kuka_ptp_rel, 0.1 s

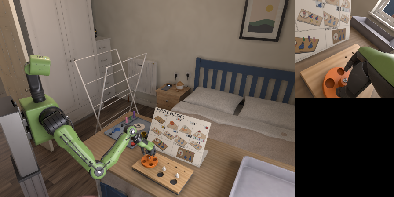R joints 17 26 108 -97 53, 531 -358 82, 8 5 -100, 61 -79 1, 30, tips 15 16 125, 15 78 126, 6 44 73, -10 41 65. Torso joints 696. Base. Camera -125 -1170 995, 57 70 -44, 77 -64 -2

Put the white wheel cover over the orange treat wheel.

PTP_REL {A1 0.35, A2 -2.42, A3 0.36, A4 0.94, A5 -2.78}
GRIP(33.3)
